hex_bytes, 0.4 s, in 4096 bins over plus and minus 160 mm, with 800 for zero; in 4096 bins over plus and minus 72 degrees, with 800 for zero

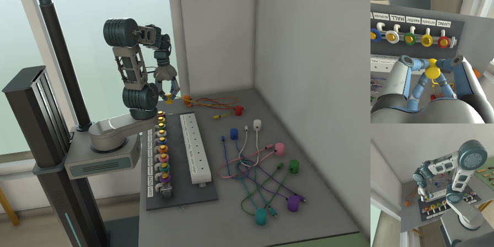R -142 610 1282, 1 100 1, 55 -1 84, 27, tips 0 -23 156, 24 0 157, 0 23 157, -23 0 157. Base. Camera 782, -5 52 85, 100 10 0

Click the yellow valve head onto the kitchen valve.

9175D69AB8017FA87AEB6800800800800800800800800800800800800800800800
